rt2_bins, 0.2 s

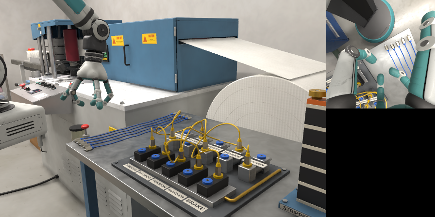R 355 -70 964, -22 3 -98, 95 -21 -22, 41, tips 0 -29 133, 113 -37 129, 17 23 133, -17 23 133, -112 -37 129. Base. Camera -288 -756 1189, 82 50 -26, 51 -86 -3

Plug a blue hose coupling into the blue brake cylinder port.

0 128 140 94 130 132 113 188 128 128 128 128 128 128 128 128 128 128 128 128 128 128 128 128 128 128
